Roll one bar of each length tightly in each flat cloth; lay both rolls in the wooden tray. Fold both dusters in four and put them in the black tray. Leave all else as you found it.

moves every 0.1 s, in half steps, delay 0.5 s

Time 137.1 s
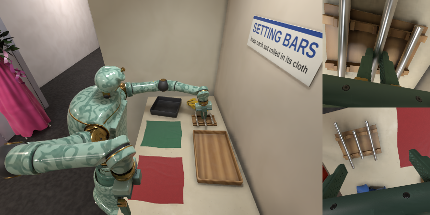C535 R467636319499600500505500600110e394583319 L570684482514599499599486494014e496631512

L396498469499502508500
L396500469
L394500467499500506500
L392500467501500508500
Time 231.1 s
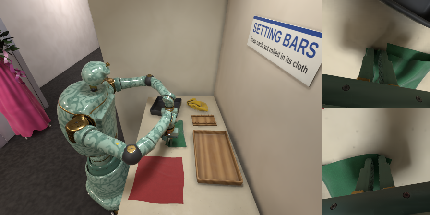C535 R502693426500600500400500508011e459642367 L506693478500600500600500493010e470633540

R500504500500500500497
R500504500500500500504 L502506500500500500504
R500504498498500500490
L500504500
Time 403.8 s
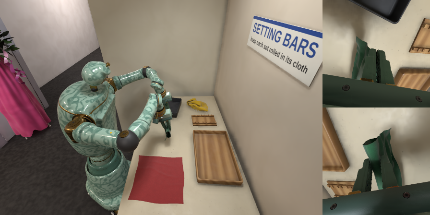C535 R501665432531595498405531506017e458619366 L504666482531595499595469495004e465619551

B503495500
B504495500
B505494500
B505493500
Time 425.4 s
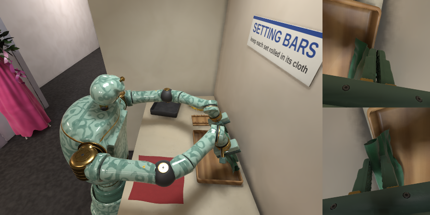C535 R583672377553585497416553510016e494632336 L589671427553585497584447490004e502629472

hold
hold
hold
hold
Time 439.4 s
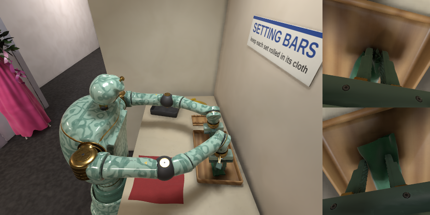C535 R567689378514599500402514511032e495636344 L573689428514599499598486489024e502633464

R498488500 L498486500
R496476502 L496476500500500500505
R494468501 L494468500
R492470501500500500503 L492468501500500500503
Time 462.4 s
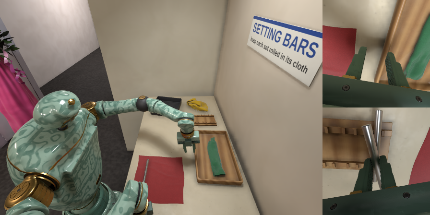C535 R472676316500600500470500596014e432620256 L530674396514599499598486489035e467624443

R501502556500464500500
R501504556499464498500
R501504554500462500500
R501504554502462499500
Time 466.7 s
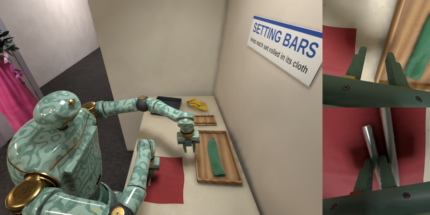C535 R474693373500600500400500508014e459637301 L530674396514599499598486489035e467624443

hold
hold
hold
R499472496500502500500
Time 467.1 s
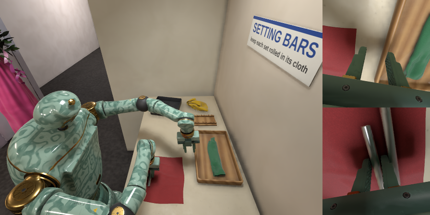C535 R474693373500600500400500508019e459637301 L530674396514599499598486489035e467624443

R497448490500506500505
R496444476500518500500
R496456461500530500508
R497464453500536500500
R498468450500538500500
R497476451501536502500
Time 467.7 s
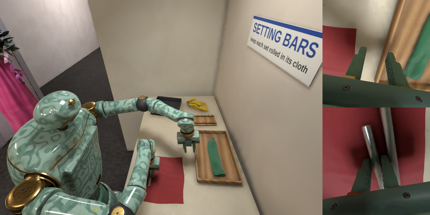C535 R474691372500600500400500508019e459636301 L530674396514599499598486489035e467624443

R497484453501536502500
R497490453498536501500
R497494453498538501503
R496496455500536500500
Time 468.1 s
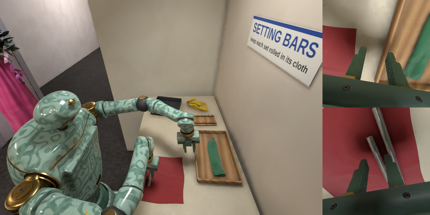C535 R474680364501600500405500530029e457625291 L530674396514599499598486489035e467624443

R497496453500536500500
R497496453498536501500
R497496453499536503500
R496496455500536500500
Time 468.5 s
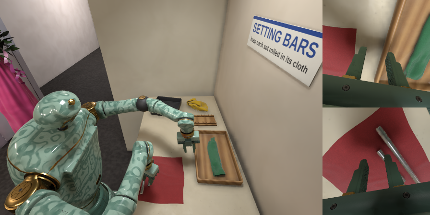C535 R473677354500600500416500554029e453621282 L530674396514599499598486489035e467624443

R495496453500536500500e473500462
R497496453500536500500
R497496453500538500500
R497496453500538500500
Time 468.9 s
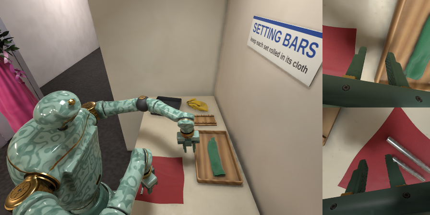C535 R473677345500600500431500573032e449619276 L530674396514599499598486489035e467624443

R497496453498536501503
R498498454499536503500
R496500455500536500500
R496510449500536500500
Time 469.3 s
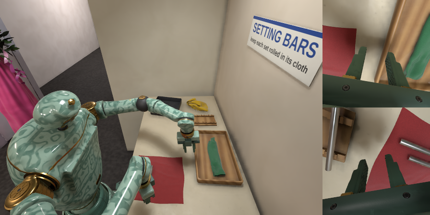C535 R473676335500600500453500588032e443618268 L530674396514599499598486489035e467624443

R496522449500534500496
R495536459498526501500
R498544473498516501495
R498546486500508500500
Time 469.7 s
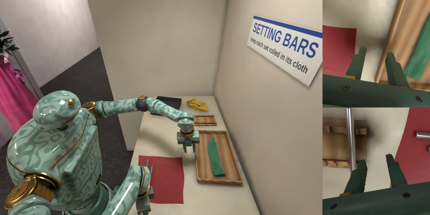C535 R473676325500600500479500598035e437617261 L530674396514599499598486489035e467624443

R498542494
R498526501
hold
hold
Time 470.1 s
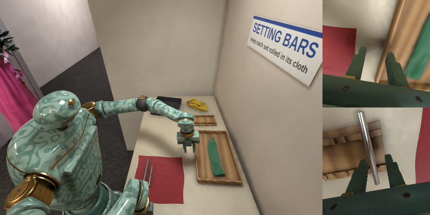C535 R472680315500600500503500600031e431619255 L530674396514599499598486489035e467624443

hold
R500498500500500500494
hold
R498498501500500500494
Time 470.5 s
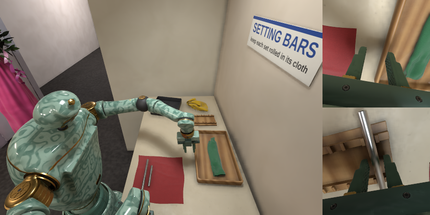C535 R472689313500600501506499600026e430624254 L530674396514599499598486489035e467624443

hold
R498500501500500500495
hold
R500500500500500500495
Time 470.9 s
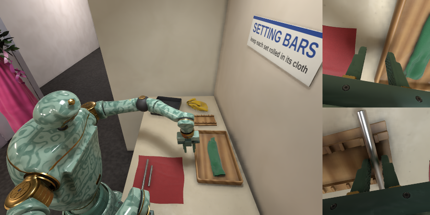C535 R472689313500600501506499600020e430624254 L530674396514599499598486489035e467624443

hold
hold
hold
R500460506
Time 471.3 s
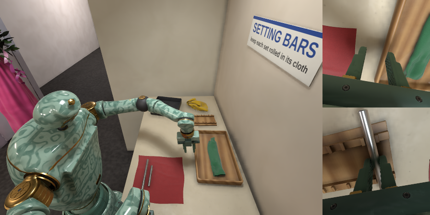C535 R472689313500600501506499600014e430624254 L530674396514599499598486489035e467624443

R500428513500496500500
R504434524500482500500
R504464532500470500500
R507484540500464500500
R506490544499462498500
R504492545499462498500
R506492544500464500500
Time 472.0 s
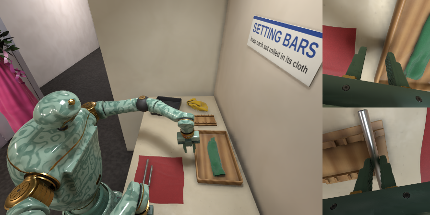C535 R472680315500600501504499600014e430620255 L530674396514599499598486489035e467624443

R506494544500464500500
R507494546500464500500
R507494546502464499500
R506498544502462499500
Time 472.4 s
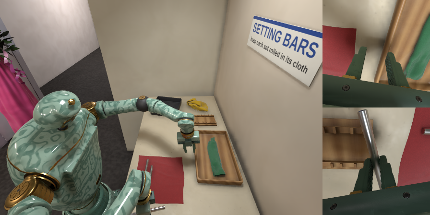C535 R474676325500600500474500596014e438618261 L530674396514599499598486489035e467624443

R505500542499462498500
R506502544499462498500
R507502546500464500500
R506502544502464499500
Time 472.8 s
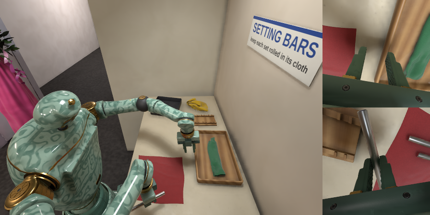C535 R475676333500600500452500588014e442618267 L530674396514599499598486489035e467624443

R505504542502464499500
R506504544500464500500
R506504544500464500500
R506504544501462497500
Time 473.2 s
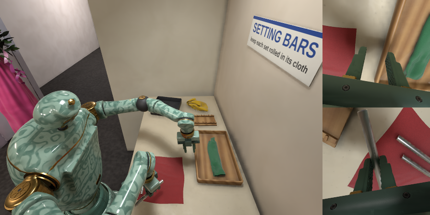C535 R477676342500600500430500571014e448619274 L530674396514599499598486489035e467624443

R505502542501464497500
R506504544500464500500
R507510546500464500500
R506518551499468498500
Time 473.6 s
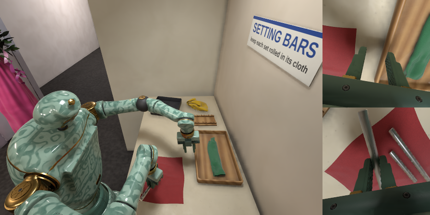C535 R478677352499600500413499550014e453622282 L530674396514599499598486489035e467624443

R505542553501476497500
R505558549502484499500e511556547
R502544531500492500500
R499516511
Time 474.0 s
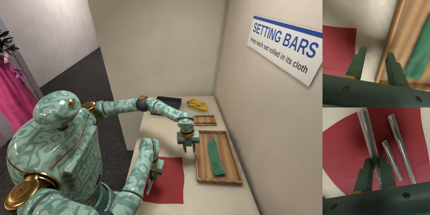C535 R479679361499600500403499525014e457625291 L530674396514599499598486489035e467624443

hold
hold
hold
R500498500
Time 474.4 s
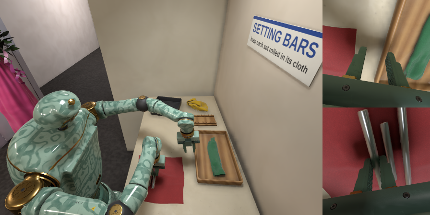C535 R481688372499600500400499508014e459633301 L530674396514599499598486489035e467624443

R500500500
R498504501
R498508501
R497510499
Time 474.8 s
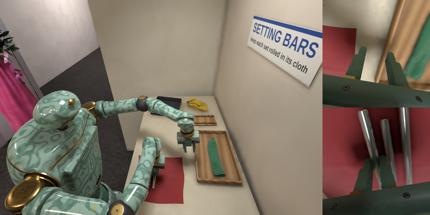C535 R481689372500600500400500508014e460635302 L530674396514599499598486489035e467624443

R499510498
R500508500
R498504501
R498502501
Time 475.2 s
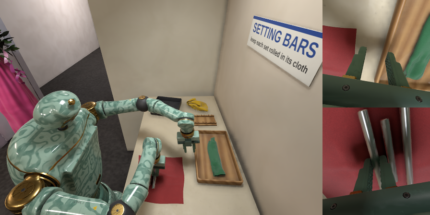C535 R481690372500600500400500508014e460635303 L530674396514599499598486489035e467624443

R498502501
R498502501
hold
R500498500
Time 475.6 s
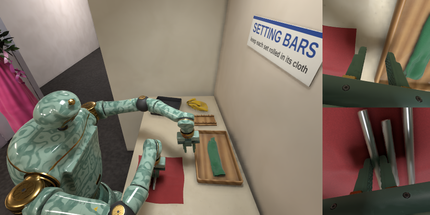C535 R481692372500600500400500508014e460637302 L530674396514599499598486489035e467624443

hold
hold
hold
hold
hold
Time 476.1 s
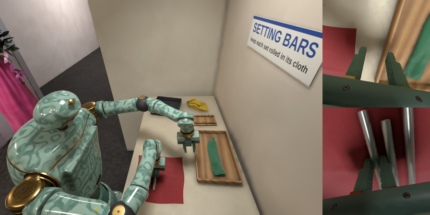C535 R481693372500600500400500508014e459638303 L530674396514599499598486489035e467624443

hold
R497498499502500499510
R497498499502500499505
R498500501
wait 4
